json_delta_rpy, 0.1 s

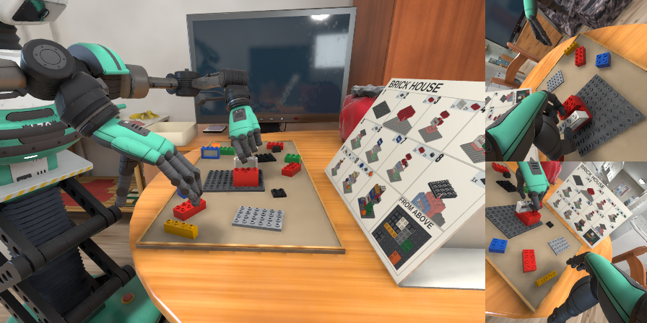R 499 -27 100, -1 0 -100, 82 57 0, 96, tips 15 -12 123, 21 106 124, 4 107 126, -13 107 122, -28 104 102. L 524 270 69, 16 21 -96, -39 91 13, 13, tips 17 -27 107, 17 -66 108, 7 -44 68, -10 -42 60, -22 -40 54. Base. Camera 778 -288 287, -40 85 -34, 91 42 -3

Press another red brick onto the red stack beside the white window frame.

{"left": {"position": {"x": -0.2, "y": -0.3, "z": 4.9}, "grip": 0.21, "thumb": {"thumb_x": -0.5, "thumb_y": 3.1, "thumb_z": 0.6}, "index": {"index_x": -0.6, "index_y": -3.3, "index_z": 0.0}, "middle": {"middle_x": 0.0, "middle_y": 0.1, "middle_z": 1.2}, "ring": {"ring_x": 0.0, "ring_y": 0.2, "ring_z": 0.9}}}
